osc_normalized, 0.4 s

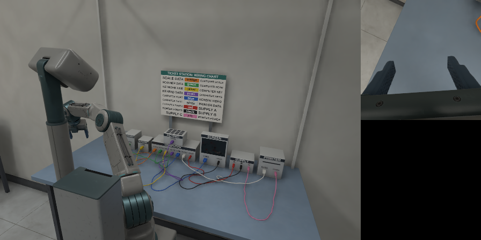R 442 605 152, 36 20 -91, 50 -87 1, 80. Base. Camera -502 -355 701, 89 30 -33, 33 -94 3

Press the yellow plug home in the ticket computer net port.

[0.042, 0.089, -0.003, -0.010, 0.009, 0.018, -0.45, 0.000, 0.000, 0.000]
